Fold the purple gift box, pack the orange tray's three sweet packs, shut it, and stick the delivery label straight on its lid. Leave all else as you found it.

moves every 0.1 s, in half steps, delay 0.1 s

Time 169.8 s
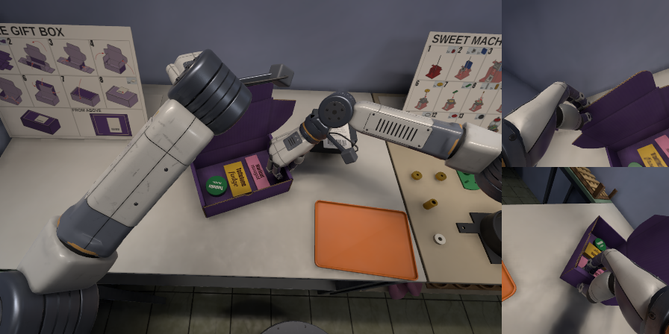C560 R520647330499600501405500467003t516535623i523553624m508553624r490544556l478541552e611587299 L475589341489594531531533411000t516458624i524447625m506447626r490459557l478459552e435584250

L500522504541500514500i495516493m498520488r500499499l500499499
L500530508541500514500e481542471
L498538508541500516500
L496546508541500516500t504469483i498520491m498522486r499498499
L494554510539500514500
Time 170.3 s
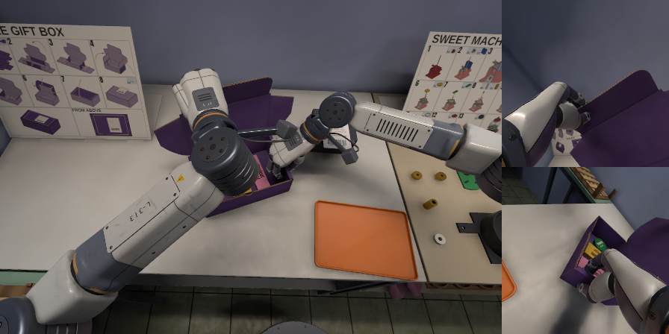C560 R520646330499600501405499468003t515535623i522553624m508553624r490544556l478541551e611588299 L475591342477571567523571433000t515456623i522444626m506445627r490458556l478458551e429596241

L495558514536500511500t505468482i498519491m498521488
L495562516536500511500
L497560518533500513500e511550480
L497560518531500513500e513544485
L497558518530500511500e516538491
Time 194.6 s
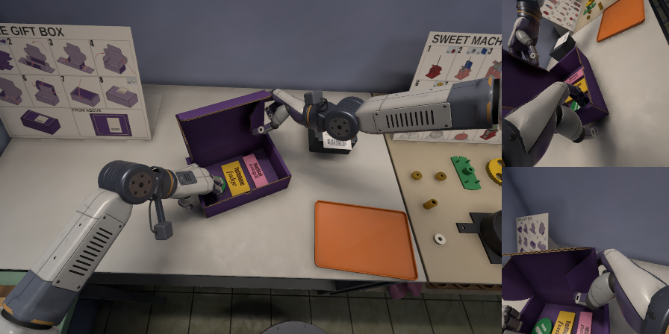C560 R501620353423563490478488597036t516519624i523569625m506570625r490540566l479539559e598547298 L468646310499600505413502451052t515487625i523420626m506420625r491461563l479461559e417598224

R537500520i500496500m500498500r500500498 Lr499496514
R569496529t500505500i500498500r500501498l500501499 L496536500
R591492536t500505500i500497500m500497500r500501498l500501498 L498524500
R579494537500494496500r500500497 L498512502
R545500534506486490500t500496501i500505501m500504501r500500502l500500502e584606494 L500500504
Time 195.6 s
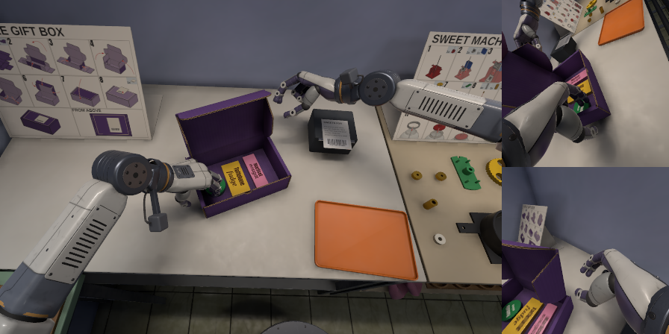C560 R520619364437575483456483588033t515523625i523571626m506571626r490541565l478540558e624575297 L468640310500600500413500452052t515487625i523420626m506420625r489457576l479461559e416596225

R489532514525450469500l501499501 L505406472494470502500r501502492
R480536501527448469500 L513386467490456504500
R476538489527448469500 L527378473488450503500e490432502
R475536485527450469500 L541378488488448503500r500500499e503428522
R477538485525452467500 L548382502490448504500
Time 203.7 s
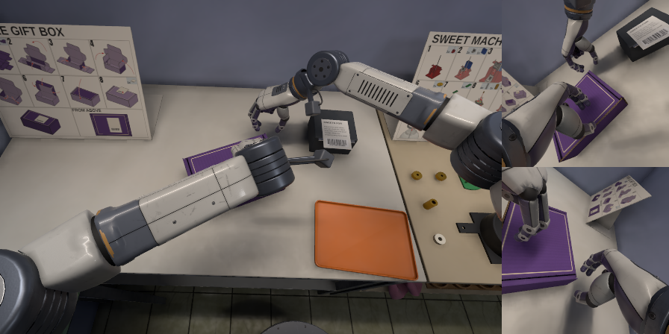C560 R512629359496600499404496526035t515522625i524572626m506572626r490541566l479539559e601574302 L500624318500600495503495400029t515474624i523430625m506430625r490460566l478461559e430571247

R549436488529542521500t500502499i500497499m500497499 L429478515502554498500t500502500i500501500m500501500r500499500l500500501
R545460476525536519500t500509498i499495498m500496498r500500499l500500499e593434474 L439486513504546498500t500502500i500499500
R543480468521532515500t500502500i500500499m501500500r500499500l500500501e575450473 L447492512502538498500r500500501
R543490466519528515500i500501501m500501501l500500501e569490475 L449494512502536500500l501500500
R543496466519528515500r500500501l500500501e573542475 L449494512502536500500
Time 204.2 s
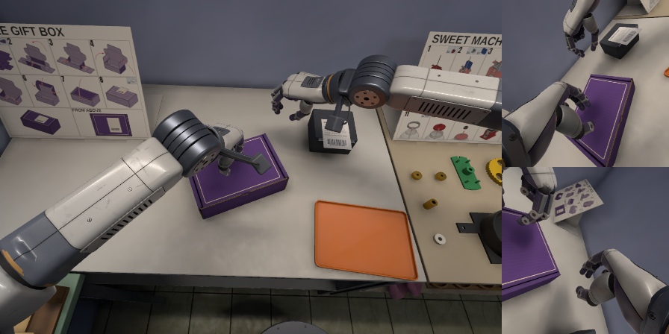C560 R523617356484596525419473552025t515527624i523567624m507567625r490540566l479539559e625562295 L484619322500600497462497407028t515475624i523431625m506432625r490460566l478461560e421572237

R548500464521530515500e573578473 L449494512502538500500
R552500464523534517500 L447494514502540500500
R560506456527540519500e558590462 L439494513502546500500
R566510449533546521500e550586460 L429492517502554498500
R570516445535550521500 L433492515502560498500
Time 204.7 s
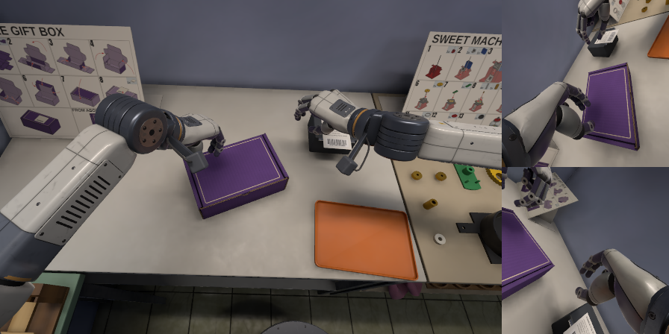C560 R536617346482585549442451565028t515525625i524568626m506568626r490540566l478539560e642582287 L470618325499600499432499427029t515475624i523431625m506432625r490460566l479461560e420576236

R572520445537552524500 L449494512502560500500
R570530449535552523500 L474498507502540500500
R566542453535552523500
R549564470535552523500e460586494 L498502500
R530582489535550521500e434594501 L498500500
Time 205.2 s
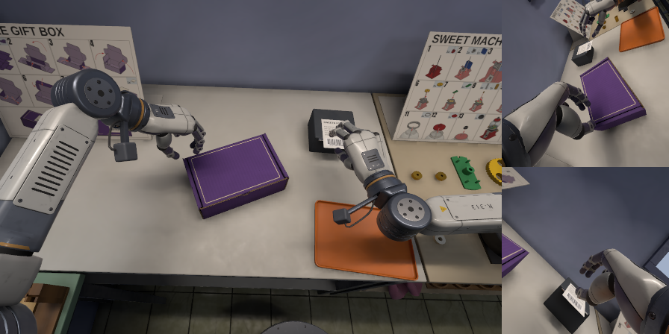C560 R554623334494562578484422561028t515525625i524568626m506568626r490540566l478539560e642601281 L461617327500600500412500453029t515475624i523431625m506432625r490460566l479461560e424577240

R512578504525536515500e438574503
R504562508514520507500
R502536508
hold
hold
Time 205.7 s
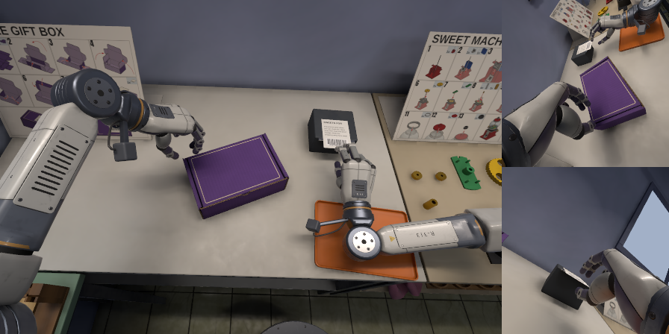C560 R557637335506550587504413549028t515525625i524568626m506568626r490540566l478539560e634612281 L461617327500600500412500453029t515475624i523431625m506432625r490460566l479461560e424577240

hold
hold
hold
R501504526500502500500
R500510548
R500508554
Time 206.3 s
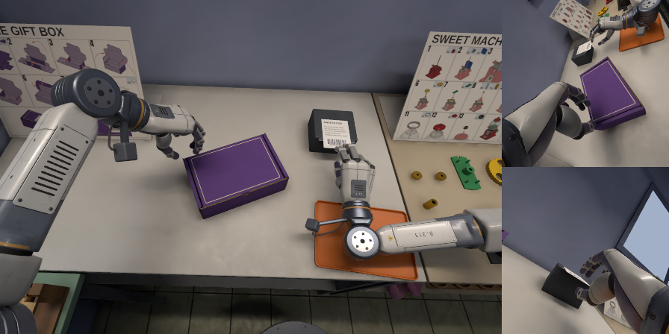C560 R557637338507550587504413549028t515525625i524568626m506568626r490540566l478539560e633612281 L461616327500600500412500453029t515475624i523431625m506432625r490460566l479461560e424577240

R500504540
R503500522
hold
hold
hold
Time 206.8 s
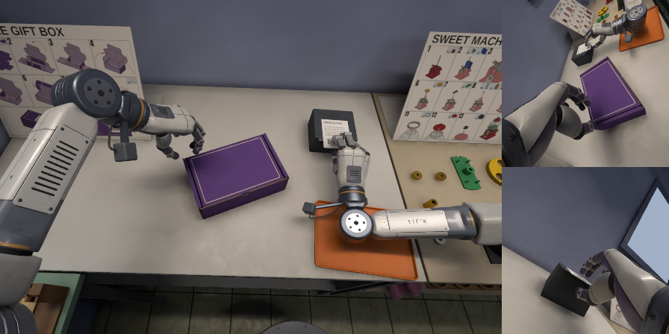C560 R558638345507550586504413550028t515525625i524568626m506568626r490540566l478539560e633611282 L461617327500600500412500453029t515475624i523431625m506432625r490460566l479461560e424577240

hold
hold
R498498500
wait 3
Rt500506500i500493500m500494500
R500500498
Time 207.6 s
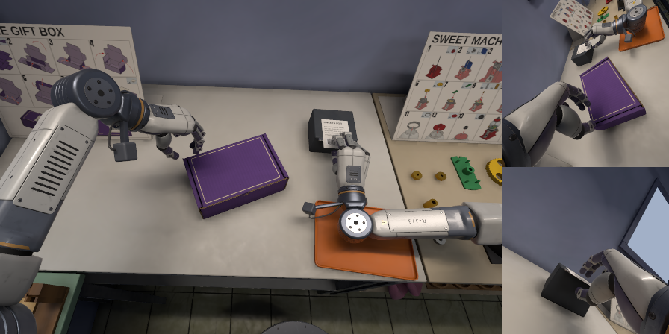C560 R557638345507550586504413550028t515525625i524568626m506568626r490540566l478539560e632611282 L461617327500600500412500453029t515475624i523431625m506432625r490460566l479461560e424577240

Rt500506500i500493500m500494500
Rt500505500i500493500m500494500
Rt500505500i500493500m500494500
Rt500505500i500493500m500494500
Rt500505499i500494499m500494499
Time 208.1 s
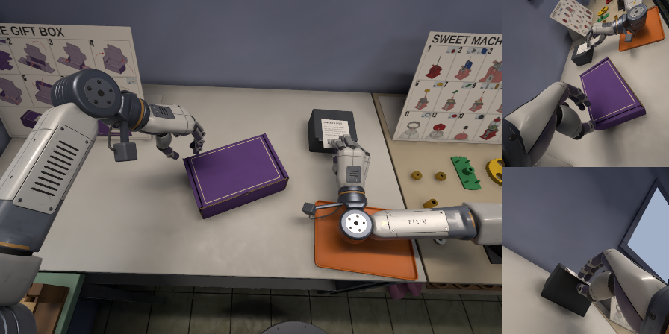C560 R557638345507550586504413550007t515535625i524557627m506557626r490540566l478539560e632611282 L461617327500600500412500453029t515475624i523431625m506432625r490460566l479461560e424577240

Rt500505500i500498499m500494500
Rt500505500m500499500
R500496500t499500500i499496499m500498499
R500486498t500504498i499494499m500496498r500500499l500500499e502490506
R498470492t501508497i498492498m500494497r500500497l501500497e506484506 L500500500
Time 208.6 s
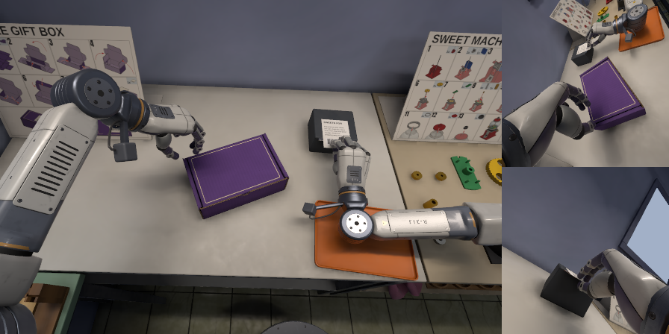C560 R557636345507550587504413549001t515538625i524553626m506554626r490540566l478539560e633611282 L461617327500600500412500453029t515475624i523431625m506432625r490460566l479461560e424577240

R499456486t501511496m500494497e508482506
R497436478m500496498r500500497l501501497e512478504
R495420468500498500500t501510496i499494498m499496498r500500497l501500497e512474506
R485410465500494500500l501500498e510470508
R470412463500488500500m499495498r500500497l500500498e501474512
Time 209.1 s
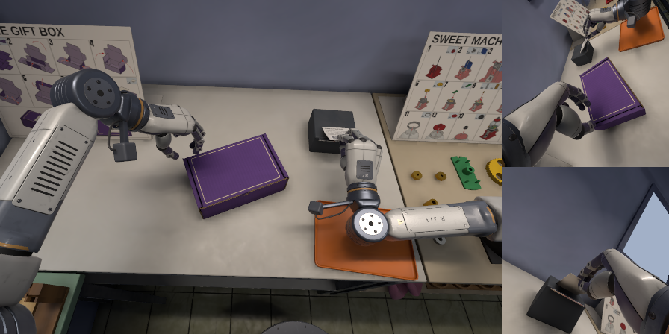C560 R556620339505550586503413550000t515540624i524551626m506552625r490540561l479539555e635605284 L461616327500600500412500453029t515475624i523431625m506432625r490460566l479461560e423577240

R439432465500484500500i499495498r500500497l500500498e473488521
R409460468500482500500e441504530
R389480473500482500500m500496498r500501497l500501498e417514533
R387490477500484500500e411516530
R387498479500484500500e411516524
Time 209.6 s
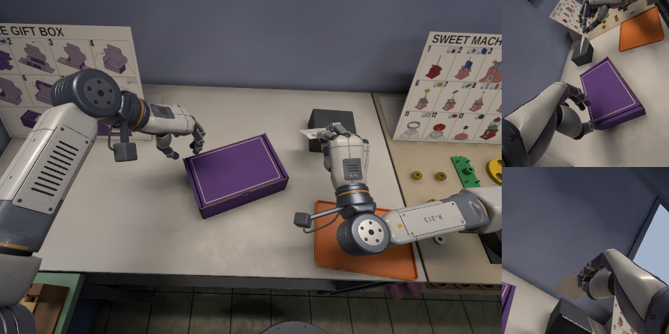C560 R536610332494550586496413550000t515540624i524550625m506552625r490540558l479540553e625604289 L461616327500600500412500453029t515475624i523431625m506432625r490460566l479461560e423577240

R387500479500482500500e411514518
R387502479500482500500r500501499l500501499e411510514
R387504479500482500500e413508510
R387512481500482500500e416512502
R395520482500482502500r499502499e424512497
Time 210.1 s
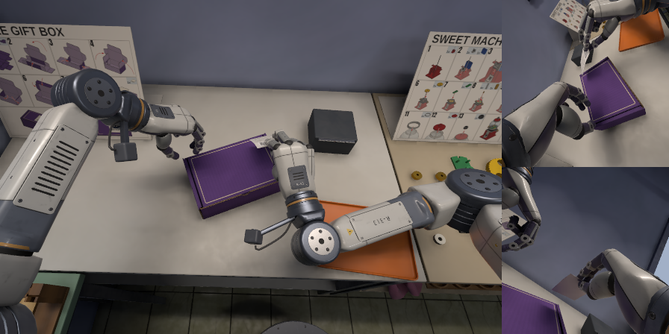C560 R507610327482550585489414549000t515540624i524550625m506552625r490542556l478541551e602608294 L461617327500600500412500453029t515475624i523431625m506432625r490460566l479461560e424577240

R428534487500482502500e460512494
R466542493500484500500e494512494
R492534498500488500500
hold
hold
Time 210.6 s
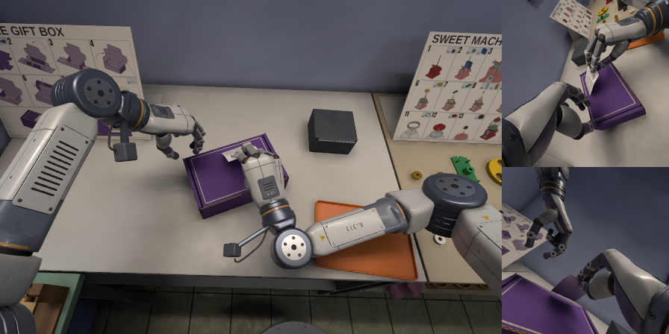C560 R494618324471550582483413547000t515540624i524550625m506552625r490543556l478542551e593611293 L461616327500600500412500453029t515475624i523431625m506432625r490460566l479461560e423577240

hold
hold
hold
hold
R502498502
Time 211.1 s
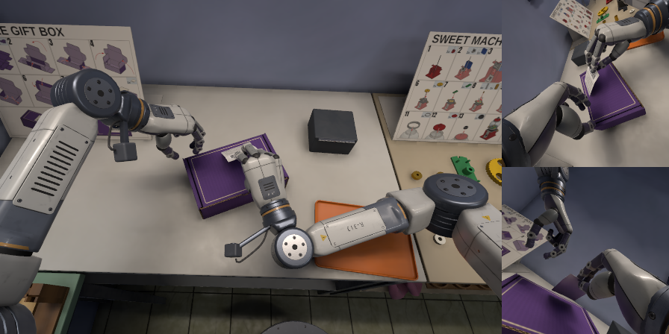C560 R494618324471550582483413547000t515540624i524550625m506552625r490543556l478542551e594611293 L461617327500600500412500453029t515475624i523431625m506432625r490460566l479461560e423577240

hold
R500500502
hold
hold
hold
R498510498 L526508507
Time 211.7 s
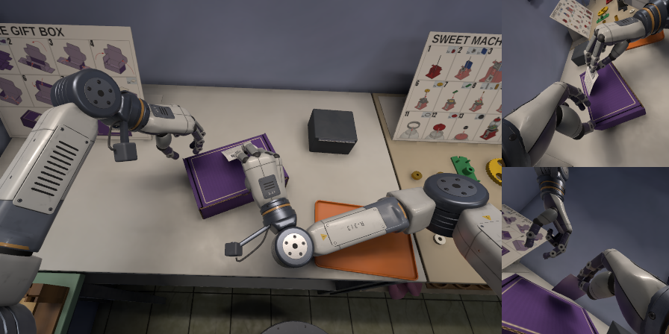C560 R494618325471550582483413547000t515540624i524550625m506552625r490543556l478542551e594610293 L461617327500600500412500453029t515475624i523431625m506432625r490460566l479461560e423577240

R496520496 L549518514
R496522496 L565524517500502500500e525506527
R500520496500498500500 L563522519e525502525
R504526488 L563520517
R509536478 L563522517
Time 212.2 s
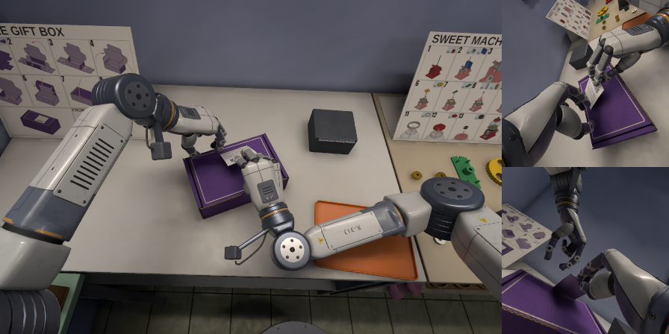C560 R494623323470550581483413547000t515540624i524550625m506552625r490543556l478542551e594613291 L475622331500600500411500454029t515475624i523431625m506432625r490460566l479461560e429579245

R509538476e502518490 L563522517
R507538480e500514492 L561522517
R505536486 L551518514
R502534490 L538516510
R502522494 L522526503
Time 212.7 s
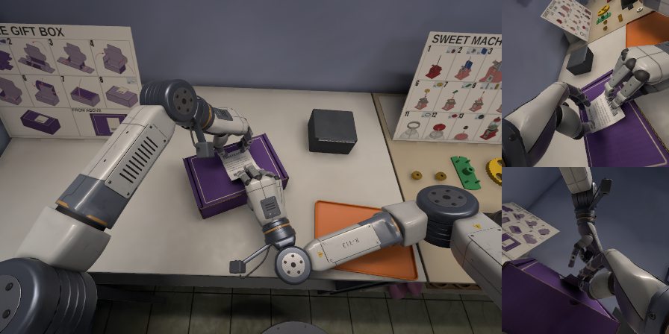C560 R495632319470550581483413547000t515540624i524550625m506552625r490543556l478542551e594618289 L489626335500600500411500454029t515475624i523431625m506432625r490460566l479461560e436581251

R500508498 L508538498
L502542494
L500536494
L500530496
L500524498e500504500
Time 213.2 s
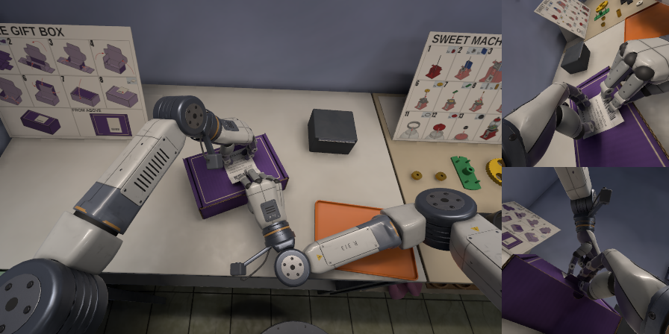C560 R496633319470550581483413547000t515540624i524550625m506552625r490543556l478542551e594618288 L491635334500600500411500454029t515475624i523431625m506432624r490460566l479461560e437586251

L498528498m500499501
Rt501511496i498496499 L498534500
L498536500t500497500m500500501
Lt501493499i500502500m500501500r500500498l500500498
Lt501488498i500504499m500503499r500500497
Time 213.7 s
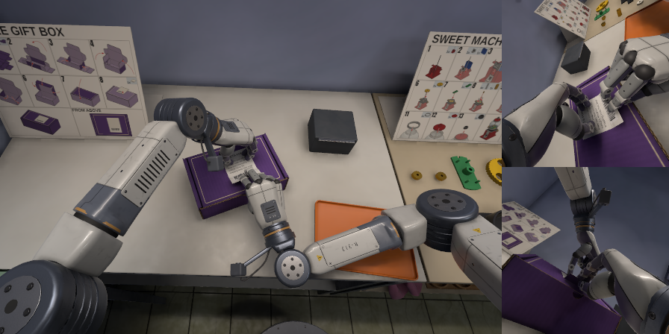C560 R496633318471550582483413547000t515540624i523551626m506552625r490543556l478542551e594618288 L491635334500600501411501454029t515476624i523432625m506433624r490460566l479461559e437585251

Ll501500497
Lr500500497
Lt501490498r500500497l501499497
Li499502500
Rt500505498i500498499m500498499 Lt501492499m500499501r500500497l500500498
R498498504t499500500i500499500m500499500 Ll500500498
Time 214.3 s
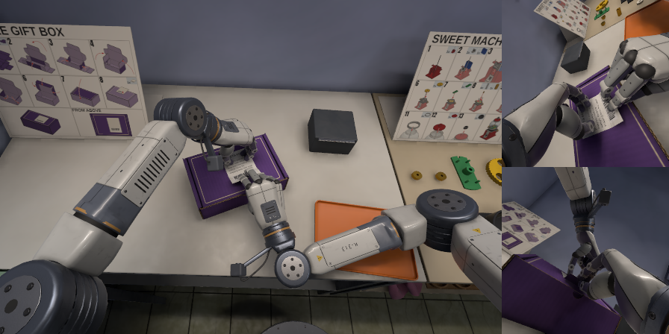C560 R496633318471550582483413547000t515540624i523551626m506552625r490543556l478542551e594618288 L491635334500600501411500453025t515474623i523433624m506436623r490460561l479460555e437585251

R498496506t500498500i500502500m500502500 Lt501493499r500499497l500500498
R498494508t500496500i500504500m500505500 Li500501500l500499498
R498496508t500490500i500514500m500511500r500499502l500499501 Lt501495500
R500496506t501489500i500512500r501497503l500499503 Lt501497500i500500501m500498501r500498499
R500498502t501490500r500499505 Lr500499501l500500501
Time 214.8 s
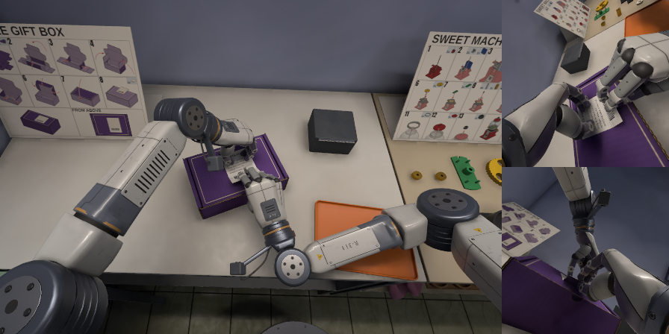C560 R495632319470550582483413547012t514532624i524559626m506559625r490542557l478541552e594618289 L491635334500600501411500453024t515473623i523433624m506436624r490459558l478459552e437585251

R502500498t501493500r500499503l501498506 Lt500498500i500499501m500497501r500500502l500500502
R502502494m500501500r500501505l500500503 Lt500499500r500501503
R502504488r500499505l500501503 Lr500501503l501501502
R505504486t500498500r500499505l500500502 Lt500499500m500497501l501501502
R505504484t499499499l501500502 Lr500500502l501501503
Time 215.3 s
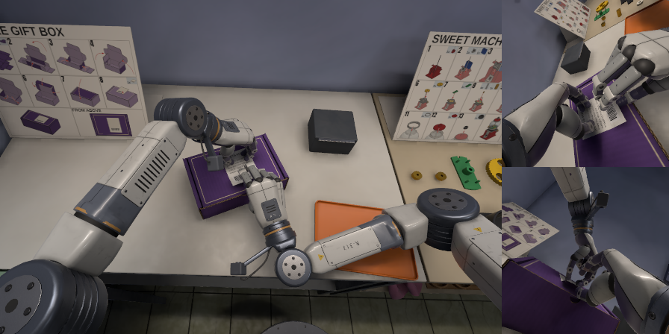C560 R496631318471549582483413546024t516525624i523564626m506563625r490541563l478540557e595618288 L491635334500600501411501454025t515474624i523434625m506435624r490459560l478460554e437585251

R505504480 Lr500500502l500500502
R506504488t499499500l501499501 Lt500498501m500498501
R504506492t499500500e500498502 Lt501497500i501499500r500500499l500500499
R504506492t499500501
R506504490
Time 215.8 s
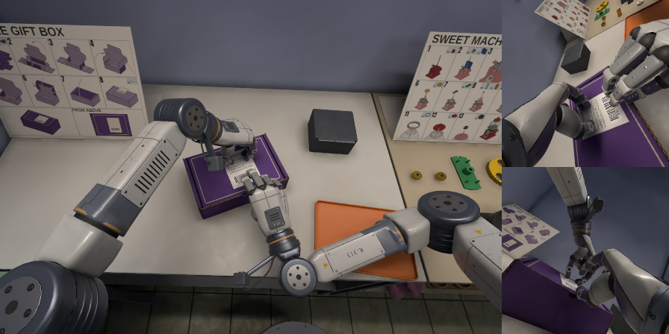C560 R497631314470550582483413547022t515526623i523564626m506564625r490540566l479539559e595619288 L491635334500600501412501453025t515474624i523434625m506434624r490459563l479460557e437585251

R507504486 Lt500498500i500499501
R504504490 Lt500497500i500500501m500500501l500499500
R502504498t500502500 Lt501496500r500500499l500499499
Rt500504500 Lr500499498
Lt500497500i500499500
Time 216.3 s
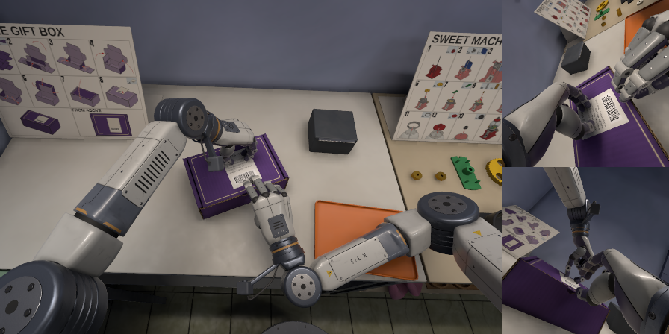C560 R499631310470550582483413547022t515527624i523564626m506564625r490540566l479539559e596619287 L491635334500600501411501453025t515474624i523435625m506434624r490459561l478460555e437585251

Lt500498500i500498500m500498500r499500500
Lt500499500r500501501l501500501
Lm500498501r500501502
R498504506 Lt500498500l500501502
R496506508 Lt501495500i500501501m500501501l500501500
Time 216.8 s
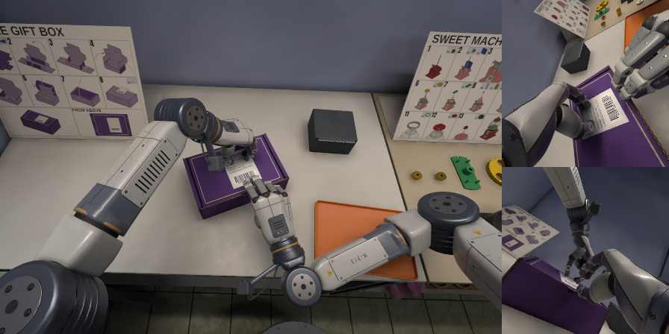C560 R499631310470550582483413547019t515529624i523564626m506564625r490540566l479539559e596619287 L491635334500600501411500453025t515474623i523434624m506434624r490459562l479460556e437585251

R496508510 Lt501494499i500501500r500499498l500500498
Lr500500497
Lt501496499i500499500m500499500r500499497
Lt500497500l500499499
Lr500499500
